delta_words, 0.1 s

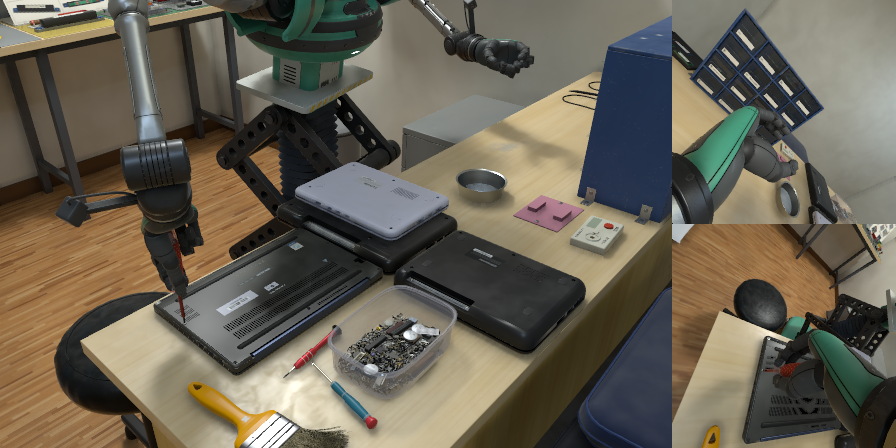R -230 494 676, 18 98 -10, -44 17 88, 10, tips 16 33 124, 24 59 125, 6 56 125, -10 43 56, -22 42 51. L 365 377 1314, -19 2 -98, -98 3 20, 42, tips 15 -18 124, 23 -75 126, 6 -75 125, -10 -40 66, -21 -39 60. Base. Camera 584, -1 51 86, 100 2 0

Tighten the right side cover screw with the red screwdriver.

R down 3 near 2 cw 20 close 9t501516495i499491496m500496498r500500500l500500500 L near 1 open 1t500500500i500500500m500500500r500500500l500500500 B500500500
